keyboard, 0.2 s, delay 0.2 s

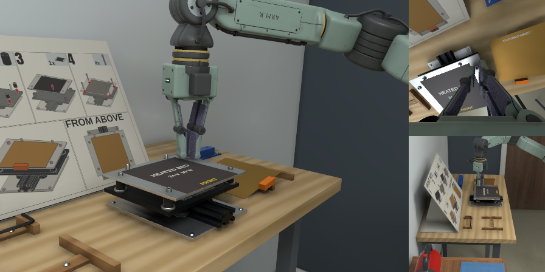R -23 175 699, -1 100 0, 86 0 50, 7. Base. Camera 259, 1 21 98, 100 -5 0

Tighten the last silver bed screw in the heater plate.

> a2 e22 z15
